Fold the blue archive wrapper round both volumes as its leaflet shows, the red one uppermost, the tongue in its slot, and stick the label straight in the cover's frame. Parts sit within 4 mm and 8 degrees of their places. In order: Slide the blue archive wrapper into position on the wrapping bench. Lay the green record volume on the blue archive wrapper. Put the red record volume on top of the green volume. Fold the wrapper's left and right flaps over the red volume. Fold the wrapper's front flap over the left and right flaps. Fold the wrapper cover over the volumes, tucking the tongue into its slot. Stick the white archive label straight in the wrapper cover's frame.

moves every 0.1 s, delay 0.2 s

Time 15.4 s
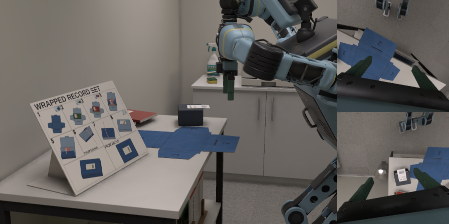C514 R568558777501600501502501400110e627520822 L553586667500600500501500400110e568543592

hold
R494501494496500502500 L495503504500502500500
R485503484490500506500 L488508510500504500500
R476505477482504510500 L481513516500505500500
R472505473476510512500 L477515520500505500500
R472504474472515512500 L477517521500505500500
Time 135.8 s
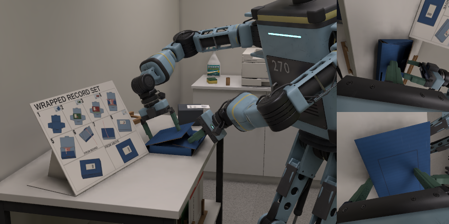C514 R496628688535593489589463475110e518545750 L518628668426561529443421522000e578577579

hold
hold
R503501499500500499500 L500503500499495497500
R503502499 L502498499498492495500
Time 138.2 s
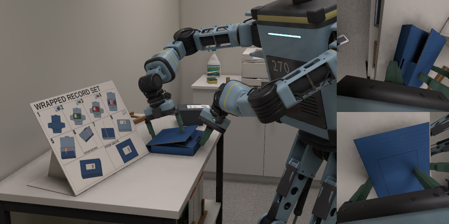C514 R498628688527596492592471474110e519543752 L529633676457590512414456526000e573575595

R504503499500500500500
hold
L497499501
hold
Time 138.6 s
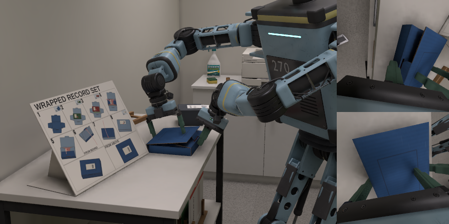C514 R499629687526596492593473474110e519543753 L528633676457590512414456526000e573575596

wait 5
R503502500501500500500
R503503499501500501500
R503503499500500501500
R502502499500500501500
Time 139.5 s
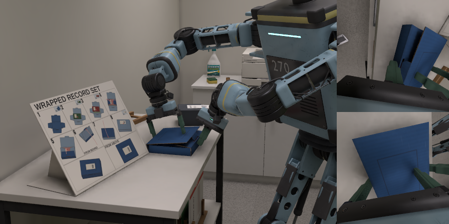C514 R499629687525597493593474473110e519543753 L528633676457590512414456526000e573575596

R502502500
R502502500500500500500
hold
hold
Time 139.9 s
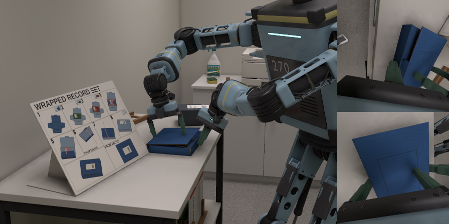C514 R499629687523597493593476473110e519543753 L528633676457590512414456525000e573575596

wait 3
R504501499
R506501499
R507502498500500500500
R507502498501500501500
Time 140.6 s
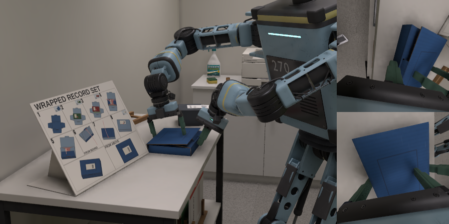C514 R499629687522597493594477473110e519543753 L528633676457590512414456526000e573575596

R507504498501500502500
R506504498501499504500
R506505499502499505500
R505505499502500505500
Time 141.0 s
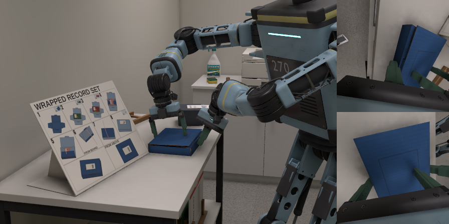C514 R501630687517598495595482473110e519542754 L528633676458590512414456526000e573575596

R505507499502500505500
R505508499502500505500
hold
hold
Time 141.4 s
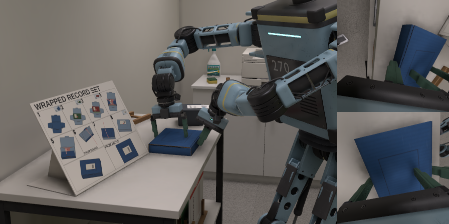C514 R501629687510599496596489473110e519542754 L528633676458590512414456525000e573575596

hold
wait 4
R503507499 L501497500
R500504500 L505495498
R498497501 L509489497
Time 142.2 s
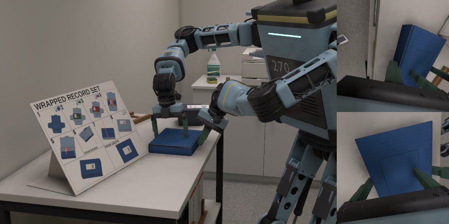C514 R501629687510599497596490473110e519542754 L528633676457590512414456525000e573575596

R497488501 L510483496
R497476501e502486505 L510475497
R498469500500500501500 L510472498
R499469500 L507482499
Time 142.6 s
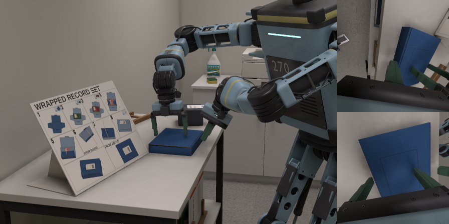C514 R500622687508600498596492472110e520539755 L533623675456589513415454525000e572573592

R500471500 L503496499
R500472500
R500475500
R500485500
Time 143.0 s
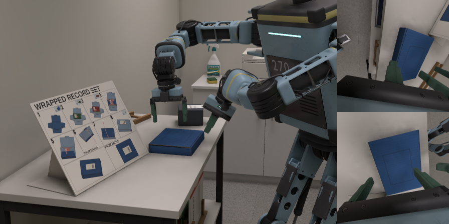C514 R500610687508600497596492473110e521534758 L534621674457589512414455525000e572571591

hold
hold
R500501500
hold
hold
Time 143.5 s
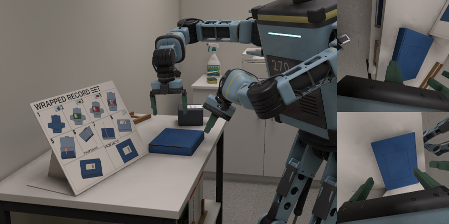C514 R500606687508600498596492473110e521533759 L534621674457589512414455525000e572571591

R501500500
hold
hold
R500500500
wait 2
B499500498
B497498491
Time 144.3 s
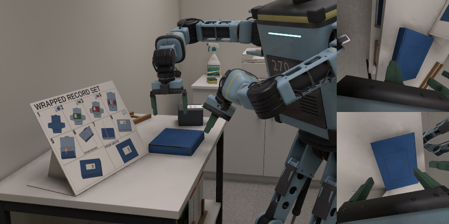C514 R500606687508600498596492473110e521533759 L534621674457589512414455525000e572571591

B495496481
B492495470
B489493461
B486491453
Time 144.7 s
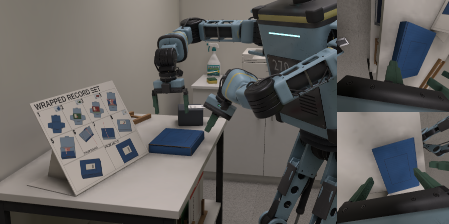C514 R503606696508600497594492467110e528533767 L536621681457589515416455530000e569571597

B484490445
B482490438
B480489432
B479488428
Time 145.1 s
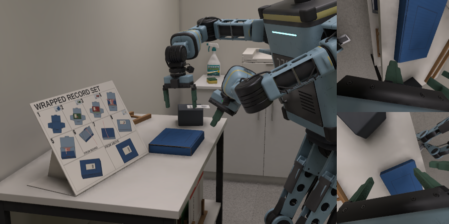C514 R515606723507600496587492452110e552533788 L545621703460589522422455544000e564571614

B478487425
B478486422
B478487422
B477487422
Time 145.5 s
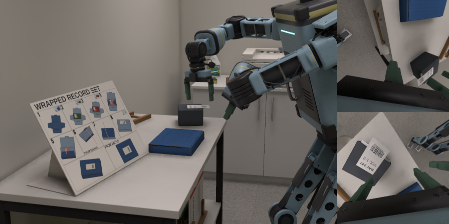C514 R539606756506600494574492433110e590533811 L564621729466589530434455560000e562571638

B477487424
B479488427
B481489432
B482489438
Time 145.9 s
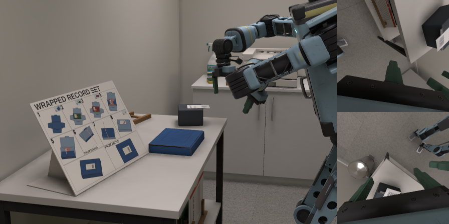C514 R571606783504600493556492418110e633533824 L589621751474589537450455574000e565571663

B484490444
B486491451
B489493460
B491495469
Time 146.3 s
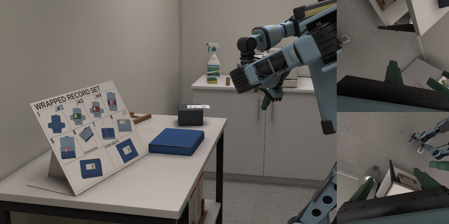C514 R598606798503600492541492409110e666533828 L610621763481589541464455582000e571571681

B494496479
B497498489
hold
hold
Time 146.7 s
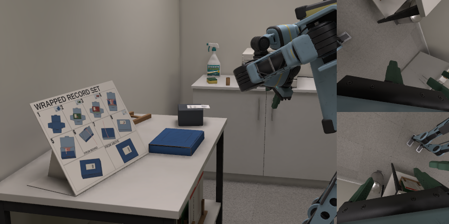C514 R609606802503600492535492407110e680533827 L619621767484589542470455584000e574571688

hold
hold
hold
R500496502501502502500
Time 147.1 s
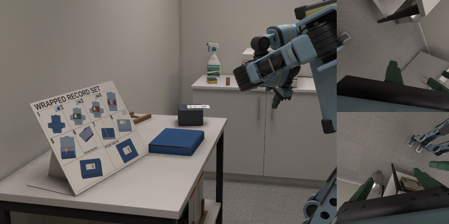C514 R609606802503600492535492407110e679533827 L619621767484589542470455584000e574571688

R499492504501505505500
R498485506502508507500
R498478509502509509500
R498471513502511510500
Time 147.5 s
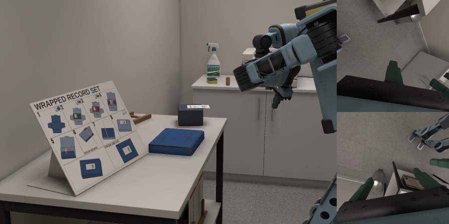C514 R609603804496600494528495404110e684532828 L619621767484589542470455584000e574571688

R498468515502512511500 L499500500500499500500
R498466515501512511500 L494498500499494501500
R498466515501511511500 L487496500499487502532
R498468514501510510500 L475492500499480504500
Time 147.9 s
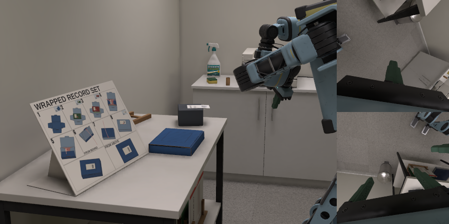C514 R608589810479598498511501401110e695529827 L618621767482589541467455583000e575571688

R498471512500509509500 L464489500499476505500
R498474511499508508500 L456487500501474506500
R499478510499507508500 L451486500502472507500
R499481508500506507500 L448486500503472507500
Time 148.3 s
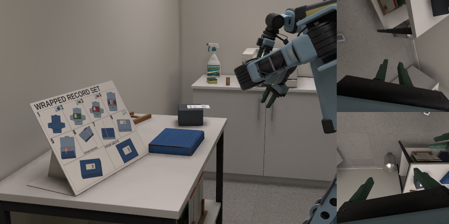C514 R607575815465594502497501400110e703528826 L603616767463588531444452567032e575569689

R499484507500505505500 L447487501504472508500
R499488505500503503500 L444489501505473510500
R500492504500502502500 L444490501506474511500e498490504
R500496502 L446494500507476511500e499491504
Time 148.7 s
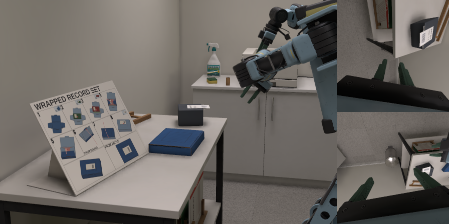C514 R607568818458591505490500401110e706528825 L579611767443580516428441536032e574567690

R500499501500500501500 L450498500507479510500
R500500500 L458504500507483509500
L467509500505488508500
L478512500503494504500
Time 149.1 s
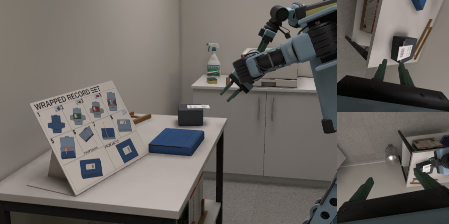C514 R607567819456590505489500401110e707528825 L557610767428570502430428505032e575564692

L487512501
L494508500
L499504500
hold
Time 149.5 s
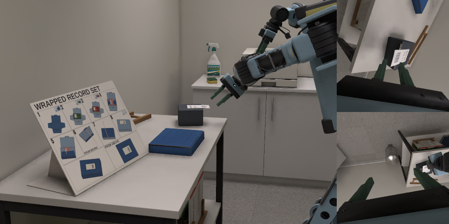C514 R607567819456590505489500401110e707528825 L550614767426567499433426499032e576566693

hold
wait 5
R499499500
hold
hold
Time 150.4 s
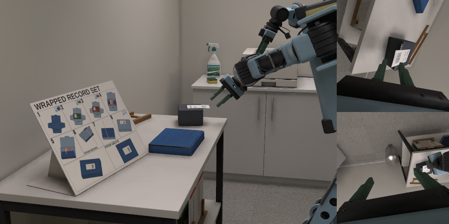C514 R607567819456590505489500401110e707528825 L550615767426567500433426500032e576566693

hold
L492504500500500501500
L484508500
L482507499
L484503500
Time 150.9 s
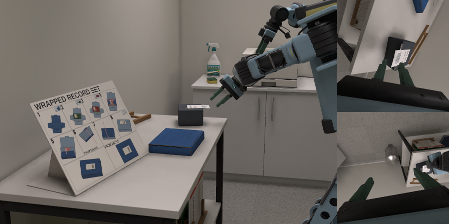C514 R607567819456590505489500401110e707528825 L548616767425567500433425500032e576566692

L488501500
L492500500
L496500500
hold
